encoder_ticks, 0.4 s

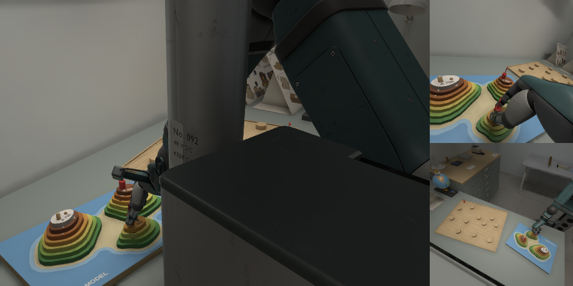R joints -81 36 115 -14 35, 116 583 82, -31 25 -92, 59 81 2, 4, tips 17 30 124, 16 54 126, 6 45 63. Torso joints 598. Base. Camera -224 -1 541, 64 65 -40, 72 -70 3
1122,2457,3351,1883,2446,4,17,30,124,16,54,126,6,45,63,598,0,0,2048

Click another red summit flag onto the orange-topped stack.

1122,2463,3349,1879,2445,0,17,39,122,17,47,123,6,45,63,598,0,0,2048
